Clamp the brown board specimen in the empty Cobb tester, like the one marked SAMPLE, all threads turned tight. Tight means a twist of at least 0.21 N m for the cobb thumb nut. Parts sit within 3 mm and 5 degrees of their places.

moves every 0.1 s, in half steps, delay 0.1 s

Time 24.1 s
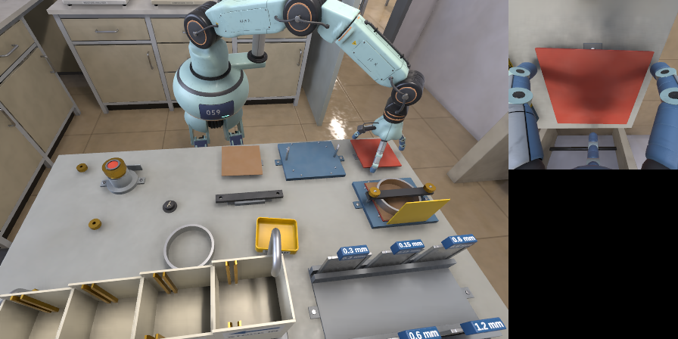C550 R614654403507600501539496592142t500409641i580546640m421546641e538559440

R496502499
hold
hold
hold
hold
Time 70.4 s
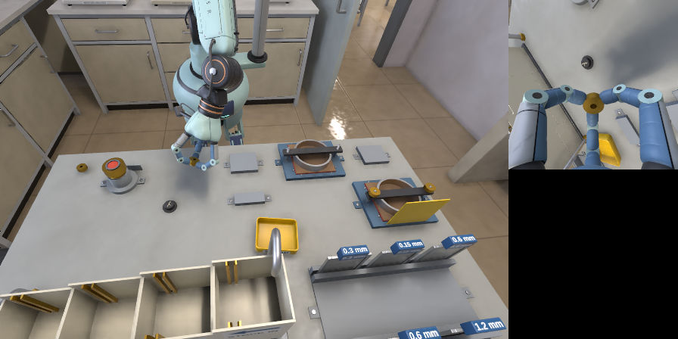C550 R467629362467586461576549543021t500481630i517509631m484508631e474508439

R604502550526426513500t500505498i490494493m509496495
R604502547529426507500
R604504547533426503500
R606504547537424501500
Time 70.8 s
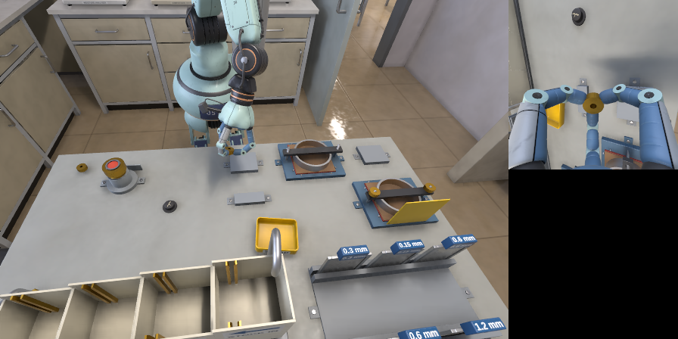C550 R490629373480591464535541584021t500481631i517508631m484508631e478505446

R605504546540424499500
R606506544542424496500
R608506543538430494500
R603508541534440493500
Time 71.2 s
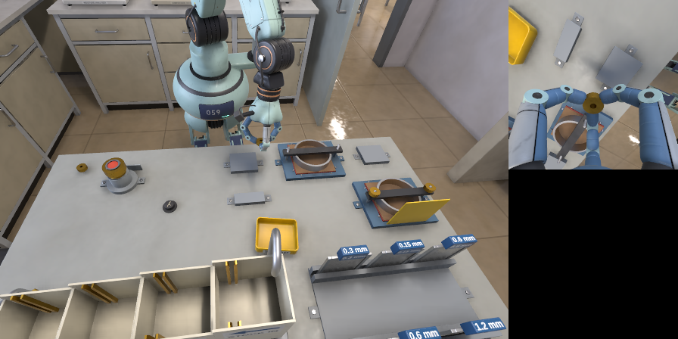C550 R513630384494599485482514597021t500481631i517508631m484508631e483506446

R592510539525460493500
R576514533515476495500
R553516522508488497500
R532518513
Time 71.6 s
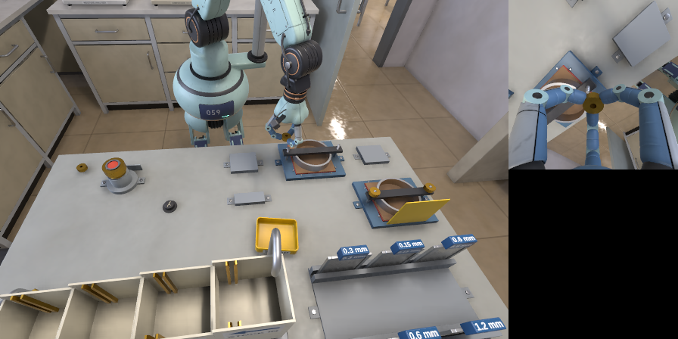C550 R532633393499600499456501590021t500481631i517508631m484508631e491511442

R514514505
R504508501
R500504500
R500502500
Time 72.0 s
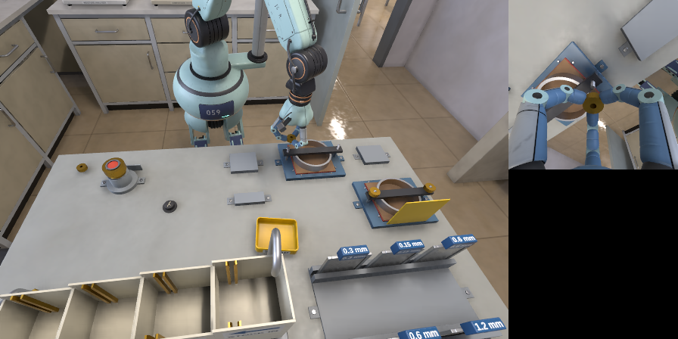C550 R535635394500600500456500590021t500481631i517508631m484508631e493512441

hold
hold
hold
R497508494
R494518489
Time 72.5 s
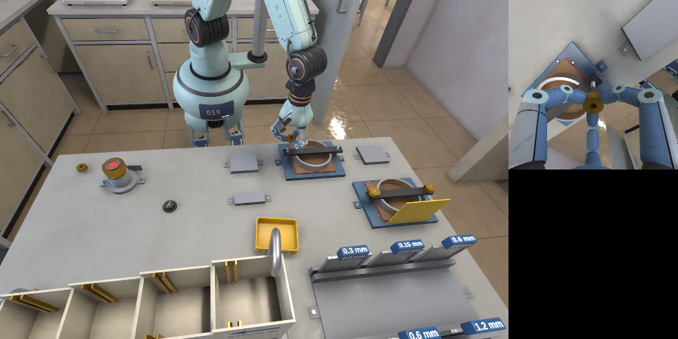C550 R535636394500600500456500590021t500481631i517508631m484508631e494513441

R494520489
R495516493
R499512499
R501508501
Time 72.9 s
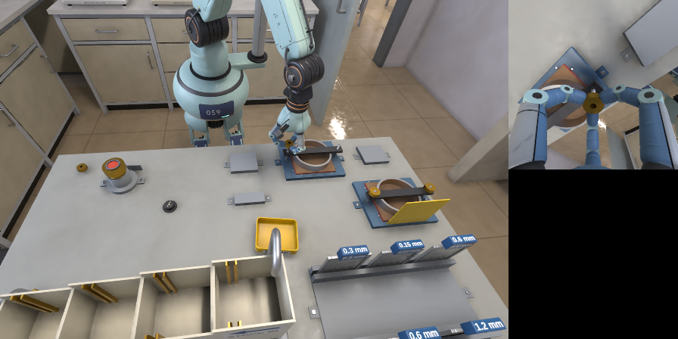C550 R533640392500600500456500590021t500481631i517508631m484508631e494515438

R503506503t500506496m508496495
R503506503
R501504501
R500504500
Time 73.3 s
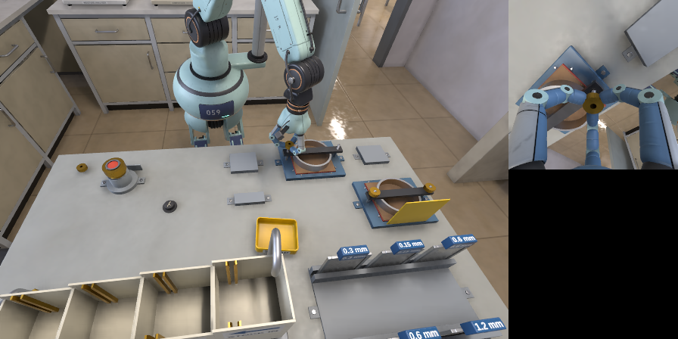C550 R534641392500600500456500590021t500481631i517508631m484508631e495515438

R499504499
R499504499
hold
hold
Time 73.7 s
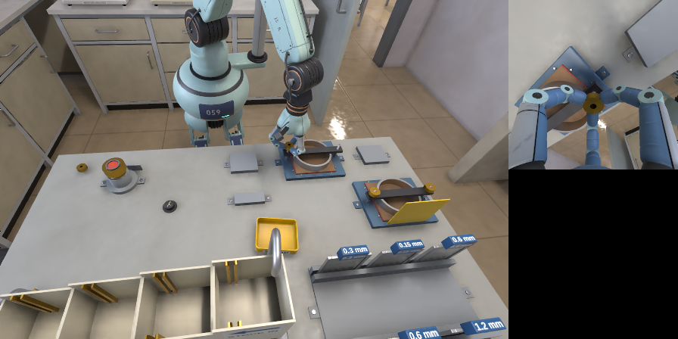C550 R534642392500600500456500590021t500481630i517508630m484508631e495516437

hold
R500504500t500507496i487492491m511494493
R500508500t500508495i487492490m512493492
R500510500
R500510500500508500500
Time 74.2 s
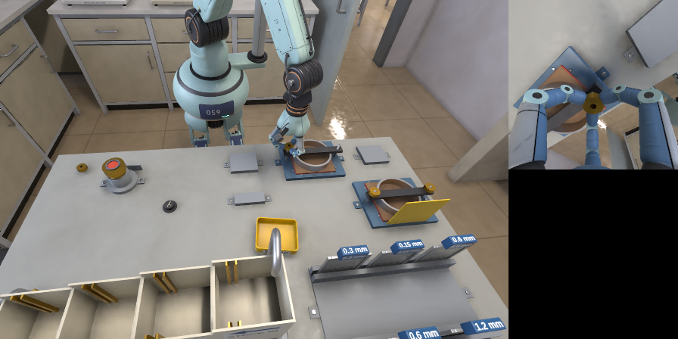C550 R534643392500600500456500590021t500481630i517508630m484507630e496516437

R500506500500548500500i487492491
R500500500500594500500
R499498499500614500500
R499498499500618500500
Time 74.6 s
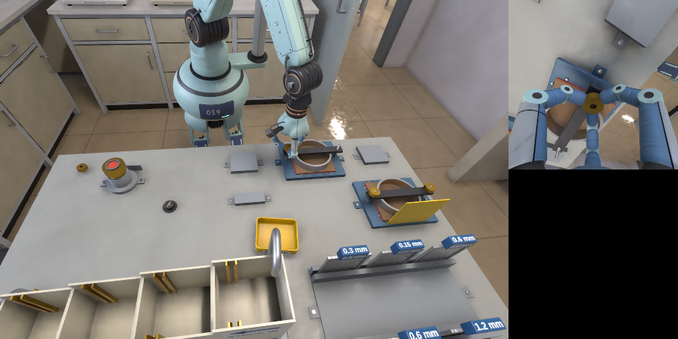C550 R534644392500600500502500600021t500481630i517508630m484507630e496517436

R500498500500618500500
R500498500500618500500
R500498500500618500500
R500498500500618500500
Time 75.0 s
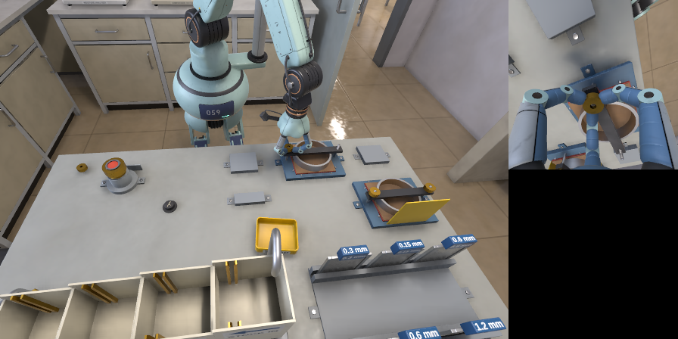C550 R534644392500600500579500562021t500481630i517508630m484507630e496517436

R499498501501618499500
R499498501501622499500
R499498501500620500500
R499496501500620500500
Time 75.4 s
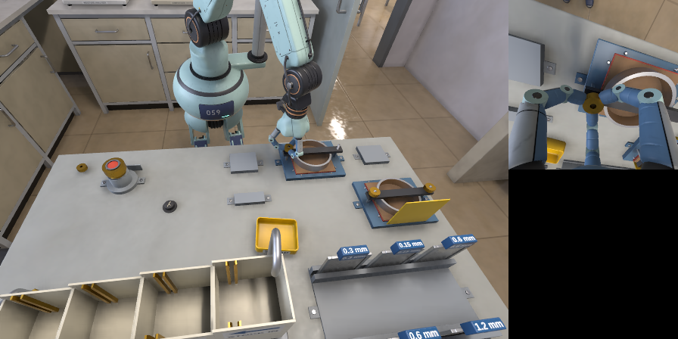C550 R534644392500600500597500477021t500481630i517508630m484507631e496517436

R501496501500618500500
R501496501500618500500
R501496501500618500500
R501496501500620500500
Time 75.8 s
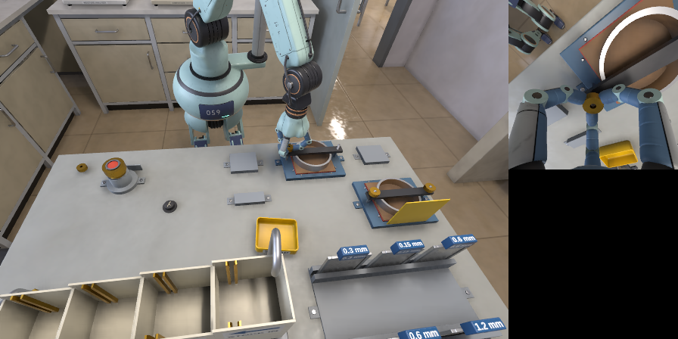C550 R534644392500600500543500410021t500481630i517508630m484507631e496517436

R501496501500618500500
R501496501500618500500
R503496500500620500500
R503496500500618500500
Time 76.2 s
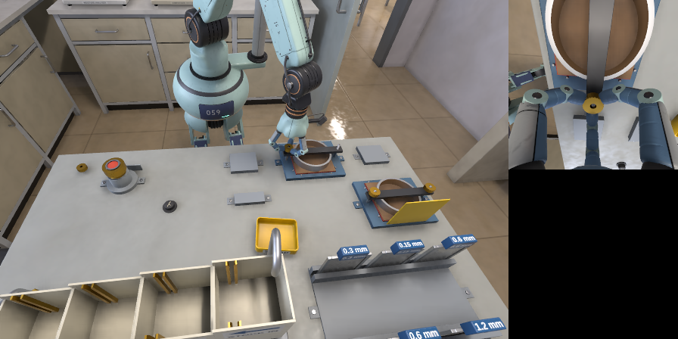C550 R533644392500600500457500409021t500481630i517508630m484507631e496517436

R503494500500622500500
R503494500500620500500
R503494500499620499500
R501494499499622501500
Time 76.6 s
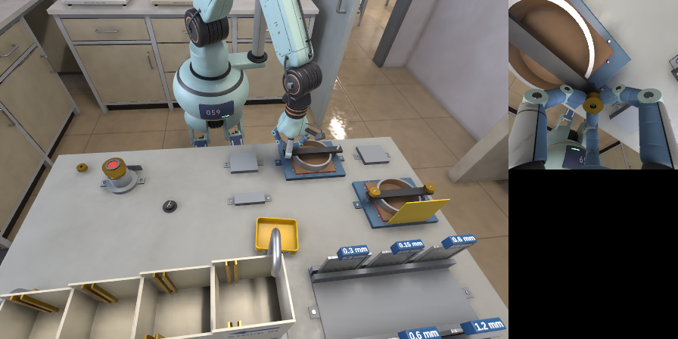C550 R534644392500600501403500477021t500481630i517508630m484507631e496517436

R501494499500618500500
R503494497500612500500t500506497i490493493m510495494
R501494499500570500500t500502499i496498498m503498498
R501494499500528500500t500499500i501500500m499500500
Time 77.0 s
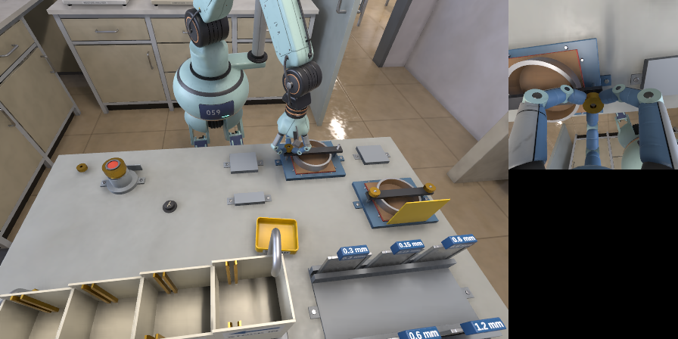C550 R534644392500600500417500556021t500481631i517508631m484508631e496517436

R501496499500506500500t500497500i502501500m497501500
R500498497500494500500t500496499i503502499m497502499
R500500500500454500500i502501499m498501499
R500500500500412500500
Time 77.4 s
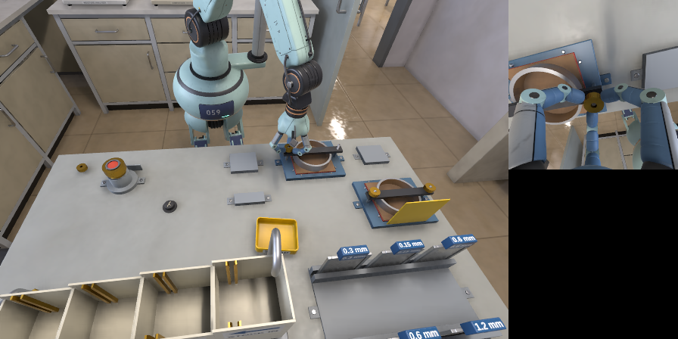C550 R534644392500600500417500556028t500477631i520509631m481509631e496517436

R499500501500394500500
R499500501500390500500
R500500500499388499500t500500501i500501501m499501501
R500500500499388499500t500499502i501502501m499502501
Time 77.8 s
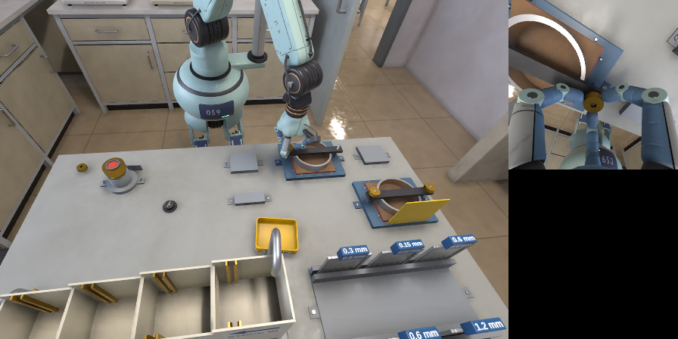C550 R534644392500600500402500480030t500476630i521510631m480510631e496517436

R500500500500388500500
R500500500500390500500i501501501m499502501
R500500500500390500500
R500500500500388500500
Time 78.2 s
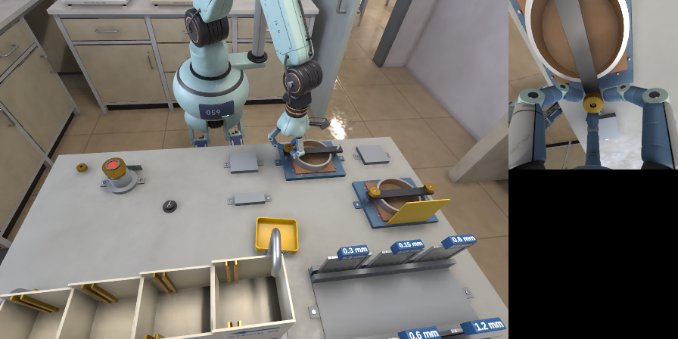C550 R534644392500600500440500420033t500475632i521512632m479511632e496516436

R500500500500388500500i500501500
R500500500500390500500
R500500500500390500500
R500500500500388500500
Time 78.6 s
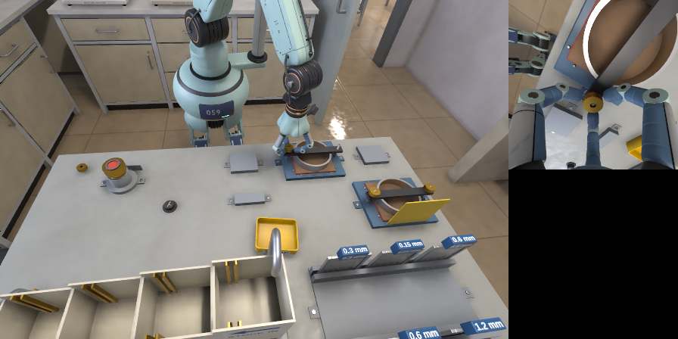C550 R534644392500600500530500405034t500475632i522512632m479512633e496516436

R500500500500390500500
R500500500500390500500
R500500500500390500500
R500500500500388500500
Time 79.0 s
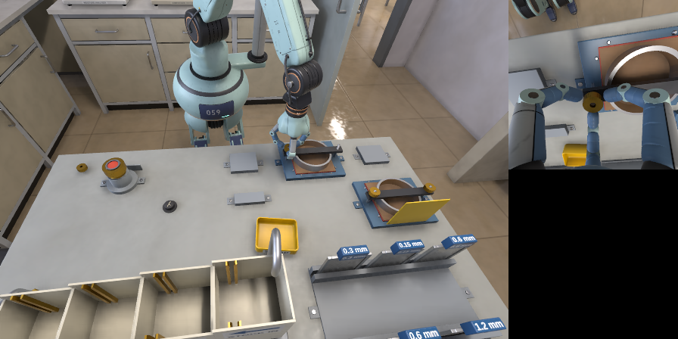C550 R534644392500600500586500448034t500475632i522513632m479512633e496516436

R500500500500388500500
R500500500500388500500
R500500500500388500500
R500500500500390500500
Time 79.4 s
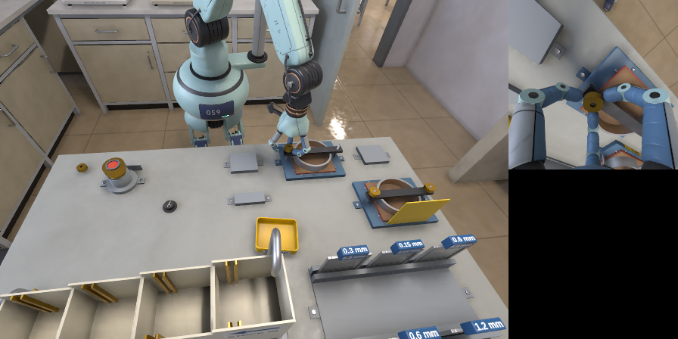C550 R534644392500600500592500539034t500475632i522513632m479512633e496516436

R500500500500388500500
R500500500500390500500
R500500500499390499500
R500500500499388499500t500505500i496498500m504498500
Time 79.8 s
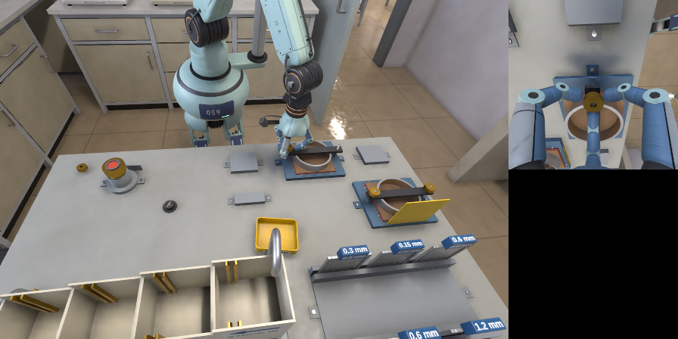C550 R534644392500600500533500595034t500475632i522513632m479512633e496517436

R500500500500390500500
R500500500500396500500i496498500m504498500
R500500500500434500500t500503500i496498500m504497500
R500500500500476500500t500503500i501500500m501500500
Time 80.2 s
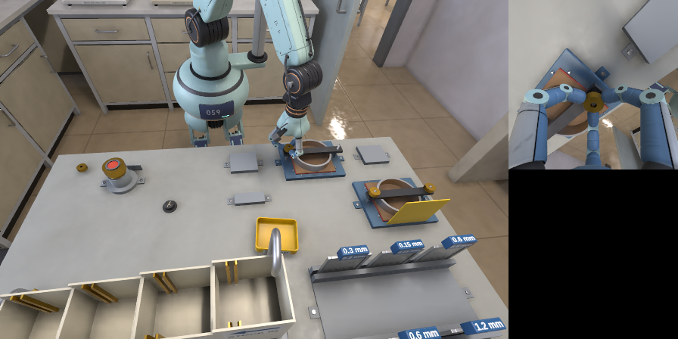C550 R534644392500600500458500591026t500480632i518511632m482510633e496517436

Rt500499500i500499500m501500499
Rt500503497i493495495m508496495
R500500500500508500500t500508494i486491490m514492490
R500500500500550500500t500512492i483489487m517490487
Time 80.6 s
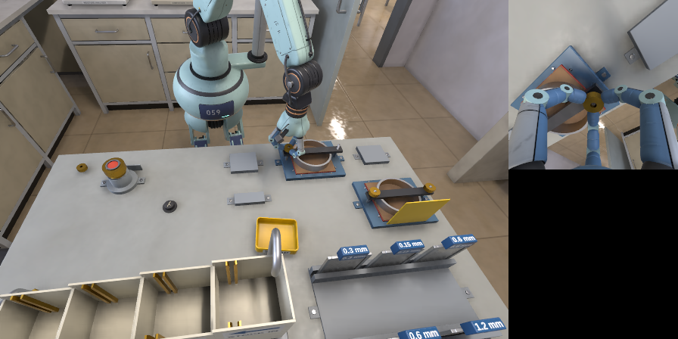C550 R534644392500600500454500589023t500481632i517511632m484509632e496517436

R501498499500594500500t500511493i484490488
R500498497500614500500
R499498499500620500500
R499498499500622500500
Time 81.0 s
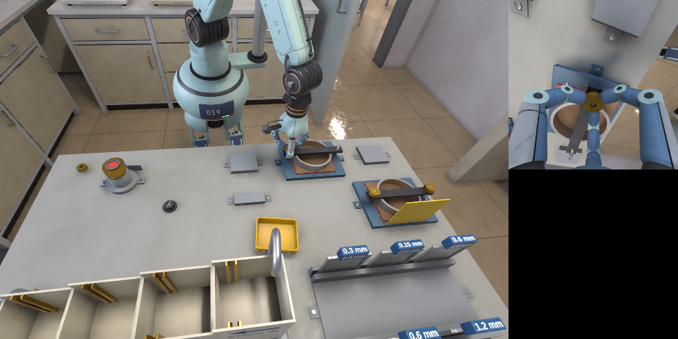C550 R534644392500600500522500598022t500481631i517510632m485510632e496517436

R500498500500618500500i483491488
R500498500500618500500
R500498500501620501500
R500498500501622501500
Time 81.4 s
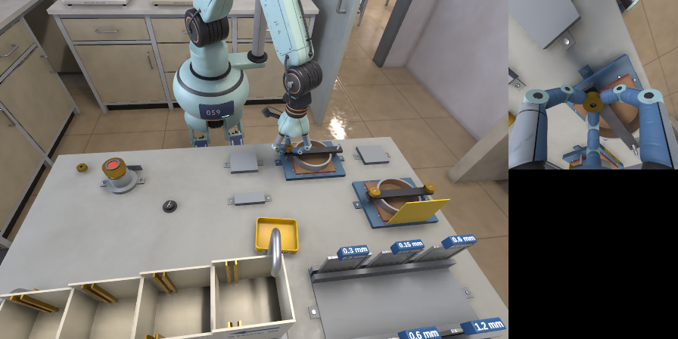C550 R534644392500600500589500545022t500481631i517509632m485509632e496517436

R500498500500620500500
R499498501500620500500
R499498501500622500500
R500498500500622500500
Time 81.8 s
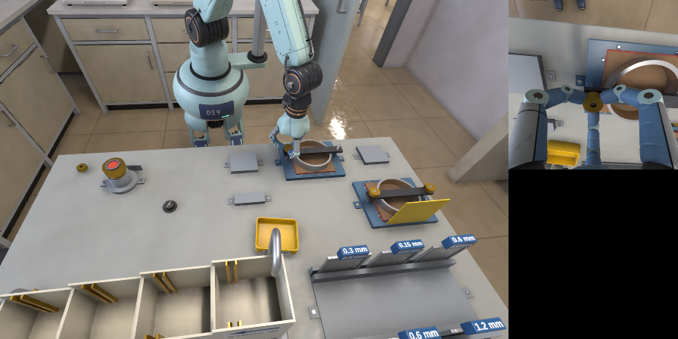C550 R534644392500600500591500458022t500481631i517510632m485509632e496517436

R501498501500620500500
R501498501500618500500
R501498501500618500500
R501498501500620500500
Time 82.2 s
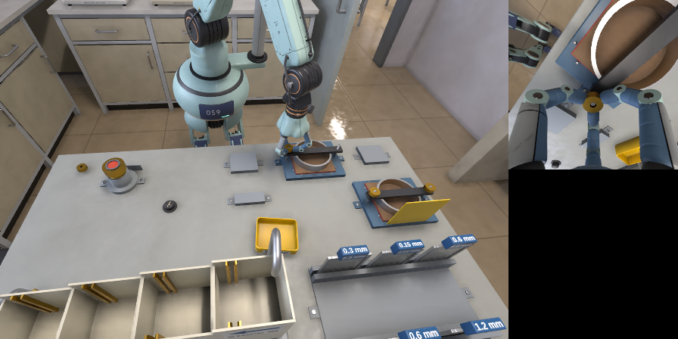C550 R534644392500600500523500403022t500481631i517510632m484509632e496517436

R501498501500620500500
R501498501500622500500
R503498500500620500500
R503498500500620500500
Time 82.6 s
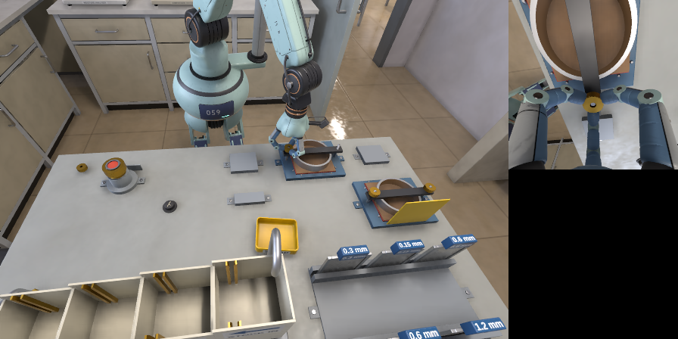C550 R534644392500600500438500421022t500481631i517510632m484509632e496517436

R503498500500618500500
R503498500500620500500i483492488m515489488
R503498500500620500500
R501498499500618500500
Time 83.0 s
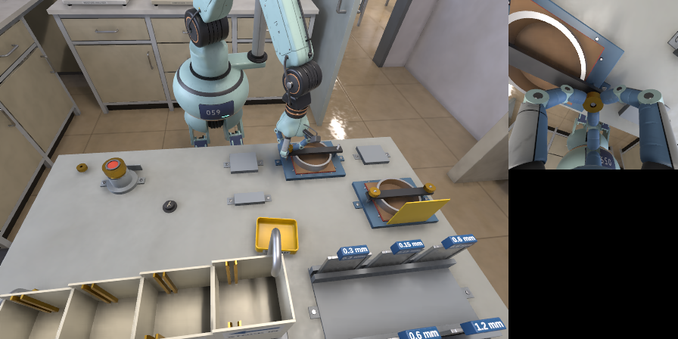C550 R534644392500600500400500499022t500481631i517510632m484509632e496517436

R501498499500612500500t500508495i487493491m512492491
R501498499500572500500t500503498i495497497m505497497
R501498499500526500500t500499500i501500500m499501500
R501498499500506500500t500497500i503502500m497502500
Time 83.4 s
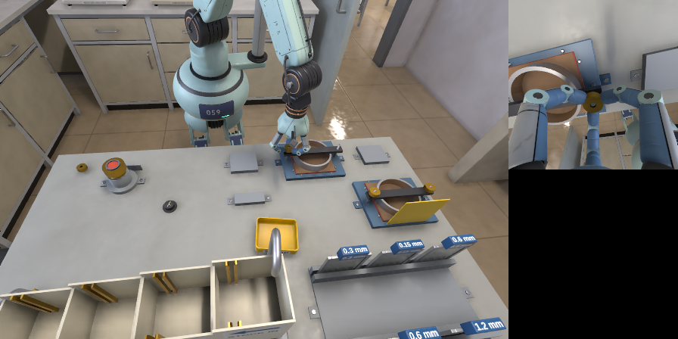C550 R534644392500600500420500560022t500481632i517510632m484509632e496517436

R501500499500494500500t500495500i504502500m496502500
R500500500500456500500
R500500500500412500500t500498500
R500500500500394500500t500499500m498501500
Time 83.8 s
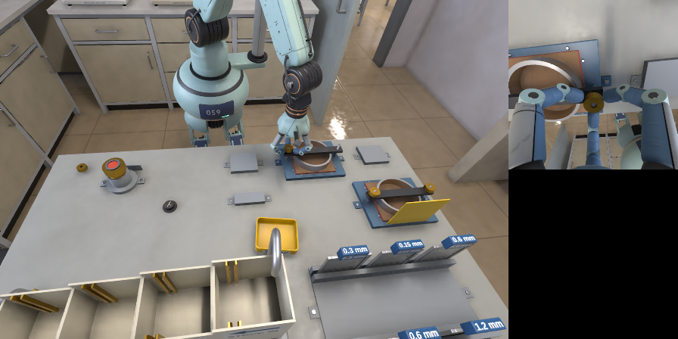C550 R534644392500600500409500541031t500476632i520512632m480512632e496517436

R500500500500390500500t500499501
R499500501500388500500
R499500501499388499500
R500500500499388499500i501500500
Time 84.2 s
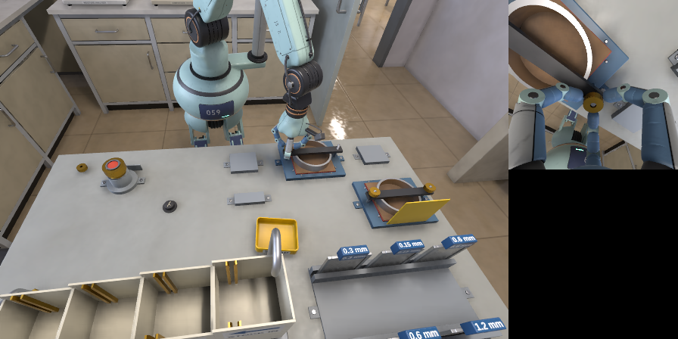C550 R534644392500600500408500460033t500475632i521512632m479512632e496517436

R500500500500390500500
R500500500500390500500
R500500500500388500500
R500500500500390500500
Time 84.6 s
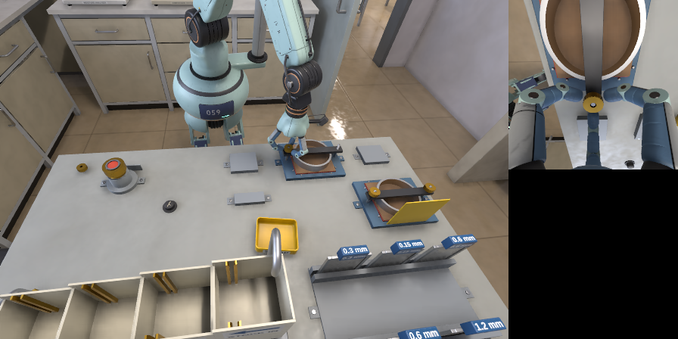C550 R534644392500600500468500405034t500475633i522512632m479513632e496517436

R500500500500388500500
R500500500500390500500
R500500500500390500500
R500500500500390500500
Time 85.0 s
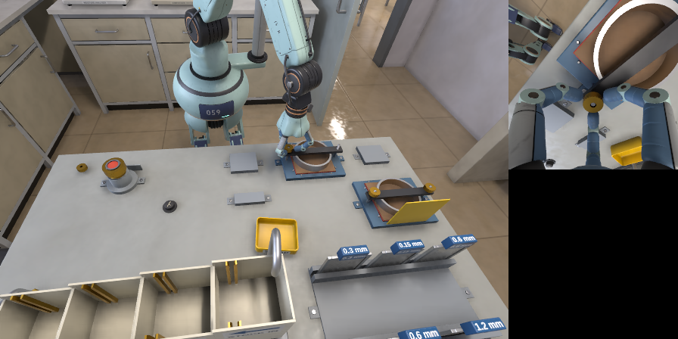C550 R534644392500600500549500413034t500475633i522512632m479513632e496517436

R500500500500388500500
R500500500500390500500
R500500500500388500500
R500500500500388500500
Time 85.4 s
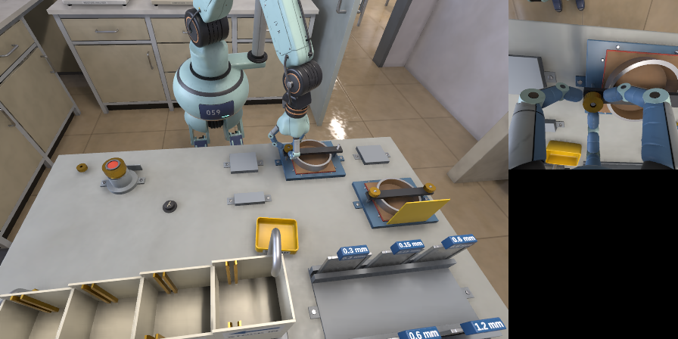C550 R534644392500600500597500477034t500475633i522512632m479513632e496517436

R500500500500388500500
R500500500500388500500
R500500500500388500500
R500500500500390500500
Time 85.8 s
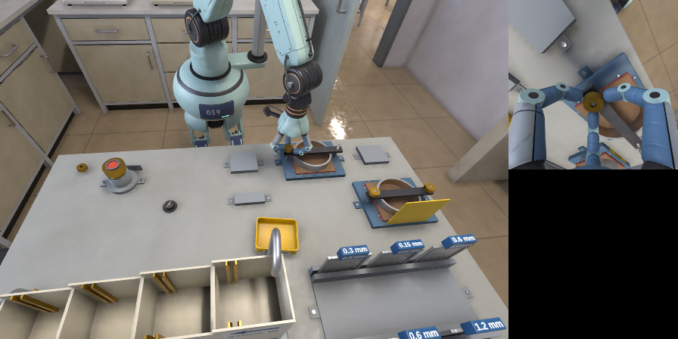C550 R534644392500600500582500557034t500475633i522512632m479513632e496517436

R500500500499388499500
R500500500499388499500
R500500500500388500500t500505500i496498500m504497500
R500500500500390500500
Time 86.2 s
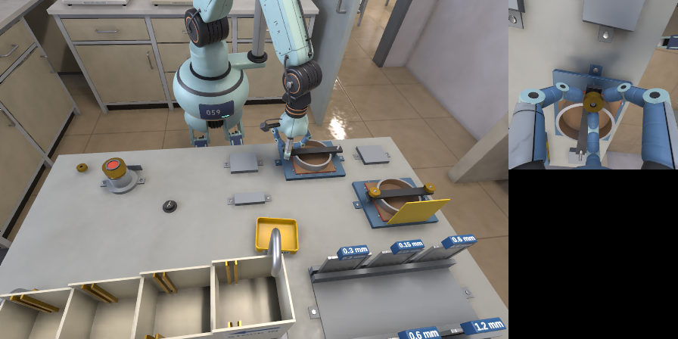C550 R534644392500600500512500599034t500475633i522512632m479512632e496517436

R500500500500396500500t500505500m504498500
R500500500500434500500t500503500i496498500m504498500
R500500500500478500500t500498500i496498500m504498500
Rt500499500i500500501m501500500
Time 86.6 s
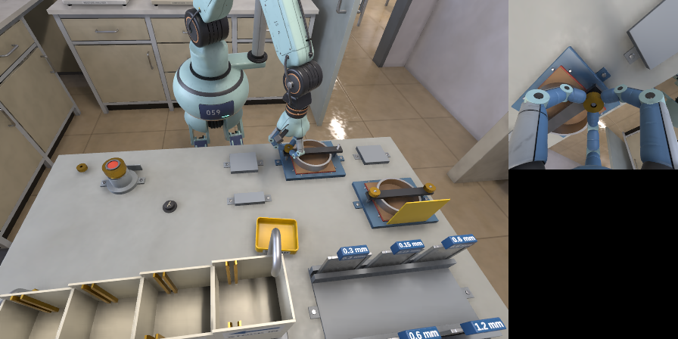C550 R534644392500600500454500589024t500480633i517510632m483510633e496517436

Rt500504497i494496496m507497495
R500500500500508500500t500510494i488493491m513493490
R500500500500550500500t500513492i483490487m518490487
R500500500500594500500i484491488m517491488
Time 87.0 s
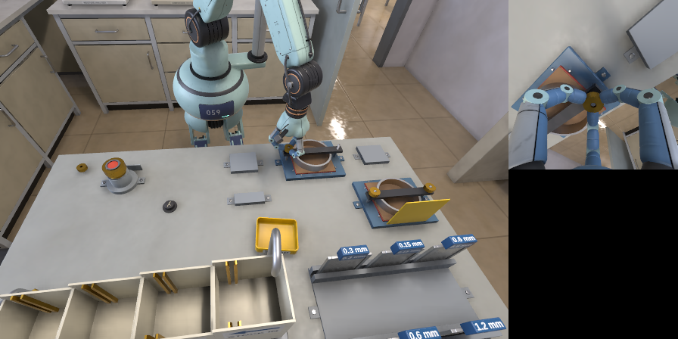C550 R534644392500600500460500592022t500481632i517509632m484509632e496517436

R500500500500616500500
R500500500500622500500i483492488m516491488
R500500500500620500500
R500500500500618500500
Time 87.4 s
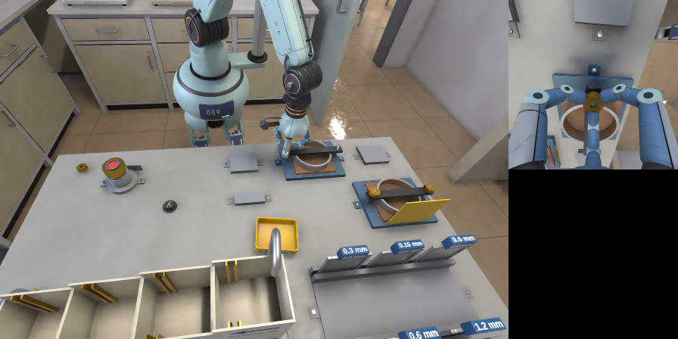C550 R534644392500600500533500594022t500481632i517509632m484509632e496517436

R500500500500618500500
R500500500500620500500
R500500500500618500500
R500500500500618500500
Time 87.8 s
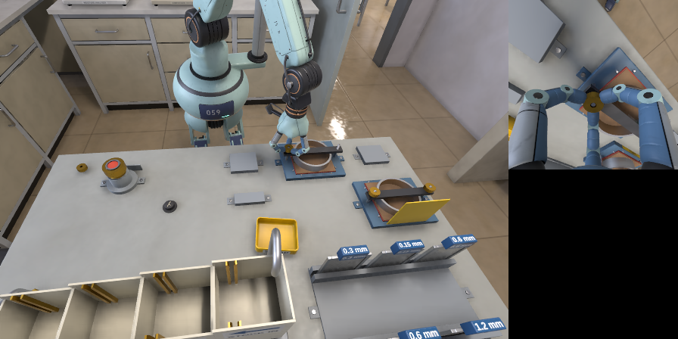C550 R534644392500600500597500523022t500481632i517509632m484509632e496517436

R500500500500620500500
R500500500500620500500
R501500501500620500500i482493488m516490488
R501500501500618500500
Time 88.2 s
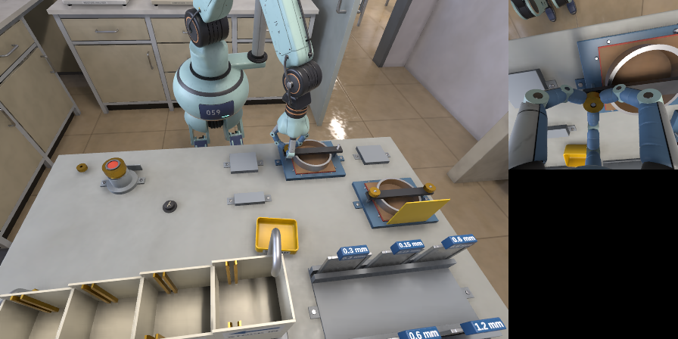C550 R534644392500600500579500438022t500481632i517509632m484509632e496517436

R500500500501620499500
R501500499501620499500
R501500499501618501500
R501500499501618501500
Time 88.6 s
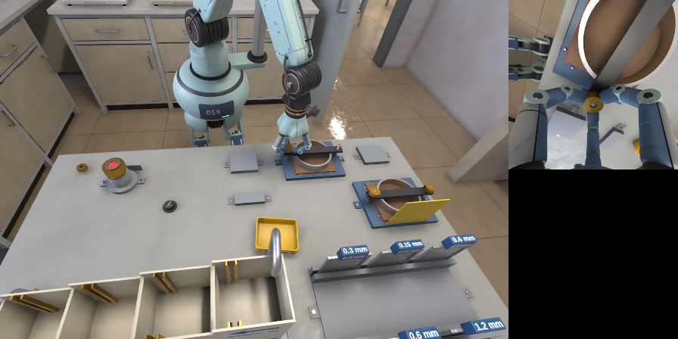C550 R534644392500600500501500400022t500481632i517509632m484509632e496517436

R500500500500620500500
R500500500500620500500
R501500499500620500500
R501500499500618500500
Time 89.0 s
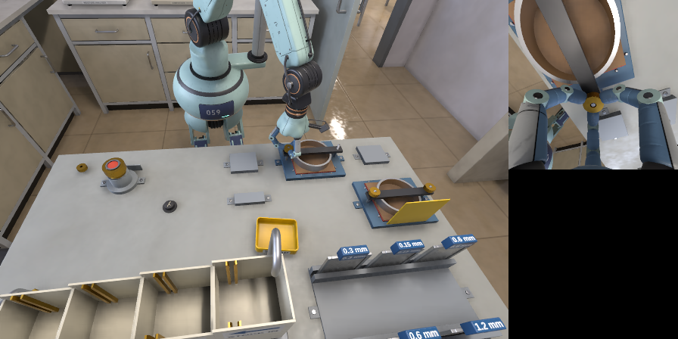C550 R534644392500600500422500437022t500481632i517509632m484509632e496517436

R501500499500620500500
R500500500500622500500
R500500500500618500500
R500500500500612500500t500509495i486495491m513493491
